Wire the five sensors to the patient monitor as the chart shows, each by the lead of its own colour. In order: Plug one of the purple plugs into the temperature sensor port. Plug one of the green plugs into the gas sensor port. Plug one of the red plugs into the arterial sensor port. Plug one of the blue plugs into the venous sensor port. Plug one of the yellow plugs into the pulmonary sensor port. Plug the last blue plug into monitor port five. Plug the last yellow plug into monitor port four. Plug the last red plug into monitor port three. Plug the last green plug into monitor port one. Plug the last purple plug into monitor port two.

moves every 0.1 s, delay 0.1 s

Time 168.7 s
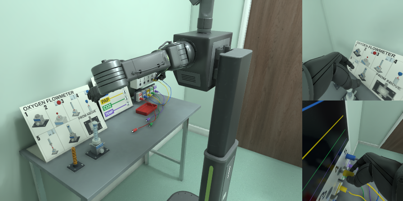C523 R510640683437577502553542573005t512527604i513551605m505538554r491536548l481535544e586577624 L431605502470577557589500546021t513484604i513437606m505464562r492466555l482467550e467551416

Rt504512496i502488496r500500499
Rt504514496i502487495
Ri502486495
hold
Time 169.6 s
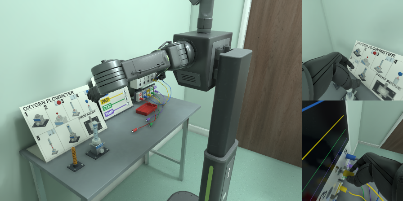C523 R510640683437577502553542573004t512527604i513550605m505538553r491536547l481535543e586577624 L431605502471577557589500546021t513484604i513437606m505464562r492466555l482467550e467551416

R506499495t504512496i502489496m500500499
Rt502508498i501493498
R504499498t501506499i501495499m500500501
Rt500506498r500500501l501500501
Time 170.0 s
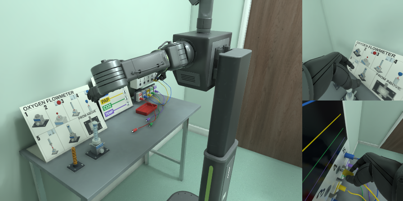C523 R511640682437577502553542574005t515527604i513550605m505538553r491536547l481535543e588577624 L431605502471577557589500546021t513484604i513437606m505464562r492466555l482467550e467551416

Ri501494498
Ri501493498m500500501
hold
hold
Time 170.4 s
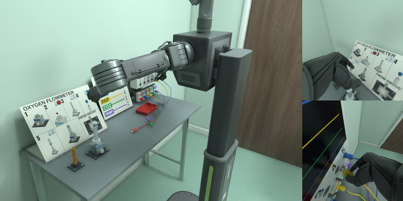C523 R512640682437577502553542574005t514527604i513551605m505538554r492536548l482535544e589577624 L431605502471577557589500546021t513484604i513437606m505464562r492466555l482467550e467551416

hold
R501499499
hold
Rt499506499
R501499499
hold
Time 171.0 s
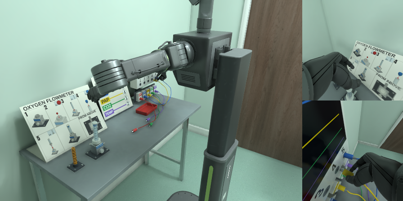C523 R512640682437577502553542574005t514527604i513551605m505537554r492536548l482535544e589577624 L431605502471577557589500546021t513484604i513437606m505464562r492466555l482467550e467551416

hold
hold
R500498498
R499497498
R497497498
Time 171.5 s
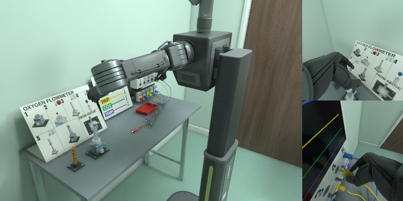C523 R512640682437577502553542574005t513527605i513551605m505537554r492536548l482535544e589577624 L431605502471577557589500546021t513484604i513437606m505464562r492466555l482467550e467551416

R496497499
R495498500
R496498502
R496498502
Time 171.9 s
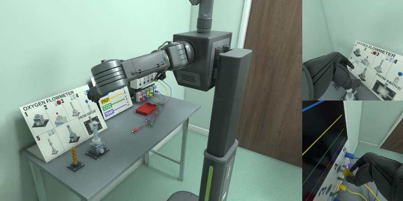C523 R511640682437577501553542574005t513527605i513551605m505537554r492536548l482535544e588577624 L431605502471577557589500546021t513484604i513437606m505464562r492466555l482467550e467551416

R497498502
R498499501
R498499501
hold
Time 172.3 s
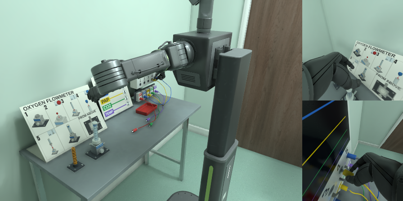C523 R509639683437578501553542574005t513527605i513551605m505537554r492536548l482535544e586577624 L431605502471577557589500546021t513484604i513437606m505464562r492466555l482467550e467551416

Rt500507498i501492498
Rt501508497i501491497
Rt501510497i502489496m500500499r500500499
Rt501511497i502488496l500500499
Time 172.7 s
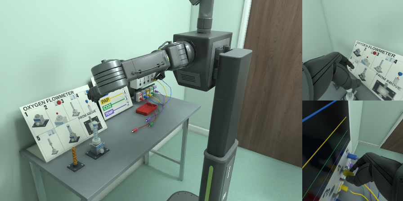C523 R509639683437577502553542573005t513527604i513551606m505537554r492536548l482535544e586577624 L431605502471577557589500546021t513484604i513437606m505464562r492466555l482467550e467551416

Rt501512496i502487495
Rt503520492i504480491
R500499500t503524489i505476488
R500499501t503525489i505475488
R499499502
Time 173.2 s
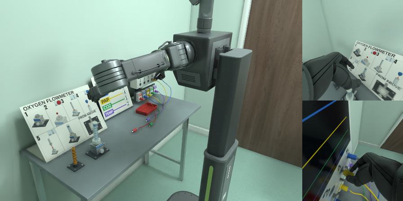C523 R509639683437577502553542573003t513528604i513550605m505537553r492536547l482535543e585577624 L431605502471577557589500546021t513484604i513437606m505464562r492466555l482467550e467551416

R498499502
R497499502
R496499502
R496499503
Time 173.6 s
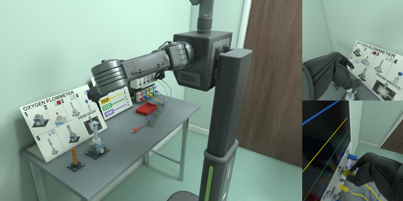C523 R509639684437578501553542573002t512529604i513550605m505537553r492536547l482535543e585577624 L431605502471577557589500546021t513484604i513437606m505464562r492466555l482467550e467551416

R496499502
R496499501
hold
hold
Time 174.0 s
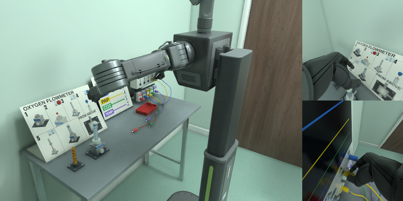C523 R508639684437578502553542573002t511529603i513550605m505537553r492536547l482535543e583578624 L431605502470577557589500546021t513484604i513437606m505464562r492466555l482467550e467551416

Rt506523490m500500499
hold
hold
Rt503512496i502487495
R499500499t499500500i500499500m500500501
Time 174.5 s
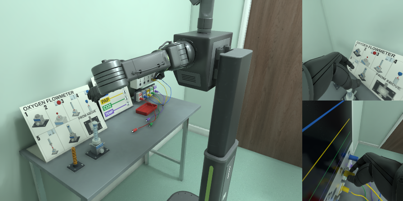C523 R508639684437578502554542573002t511529603i513550605m506537552r492536547l482535543e583578624 L431605502470577557589500546021t513484604i513437606m505464562r492466555l482467550e467551416

Rt500499500i500501500
Rt501499500i500501500
Rt501498500i500501500
R502500498t501497500i500501500
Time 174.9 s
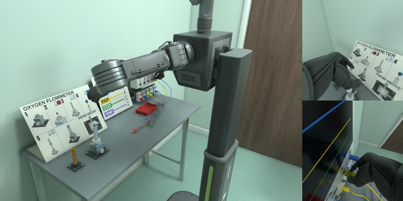C523 R508639684437577502553542573005t510527604i513553605m506537553r492536547l482535543e583578624 L431605502471577557589500546021t513484604i513437606m505464562r492466555l482467550e467551416

R504500497499500500500t501495500i500504499m500500502r500500501l500499503
R507501495499499499500i500504499m500500504r500498505
R509503492499499498500t502497501i500503500l501498503
R512504490498498498500m500500505r500499502l501499504
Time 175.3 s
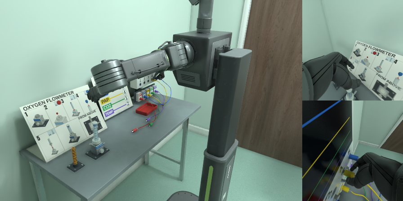C523 R508640684437578501553542573011t511523604i513556605m506537555r492535549l482534545e584578624 L431605502471577557589500546021t513484604i513437606m505464562r492466555l482467550e467551416

R513505489498498498500m500499504r500500502
R513505489498498498500i500499500m500499503
R510504491m500500502r500499502l500500502
R508503493499499498500m500500502r500500502
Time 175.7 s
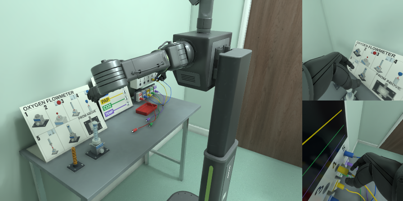C523 R512641680439579498553542574013t513521605i513558605m506536560r492534553l482533549e588577624 L431605502471577557589500546021t513484604i513437606m505464562r492466555l482467550e467551416

hold
Rr500500501
Rr500500501
hold
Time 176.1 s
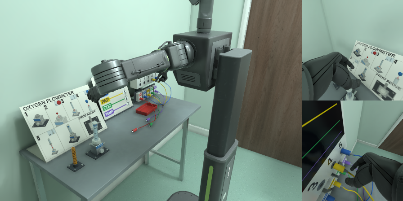C523 R514642679440580497553542574013t513521605i513557605m506536562r492534555l482533550e590577624 L431605502471577557589500546021t513484604i513437606m505464562r492466555l482467550e467551416

hold
Rt500506500i500496500
hold
Rt500506500i500495500
Rt500505500i500495500
Rt500505500i500495500
